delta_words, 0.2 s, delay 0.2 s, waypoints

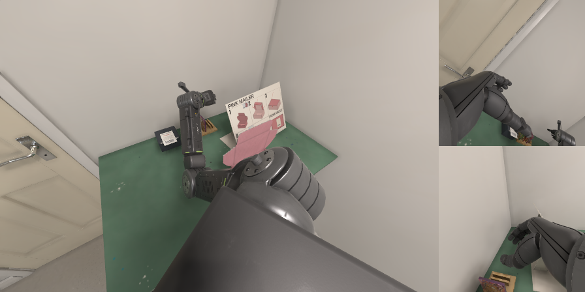R -72 376 666, -23 64 73, 88 -18 44, 32, tips 13 17 104, 17 62 105, 3 62 105, -11 62 102, -23 63 92. L -485 233 146, 65 3 76, 76 5 -65, 81, tips 13 10 103, 18 -89 104, 3 -89 105, -11 -90 102, -24 -88 86. Base. Head -58 47. Camera 650, 0 74 68, 100 0 0

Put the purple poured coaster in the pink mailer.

R left 27 down 103 away 56 tipnear 9 ccw 6 tipleft 1 close 1r500500500l500500500 L right 1 away 1 tipaway 0 B500500500
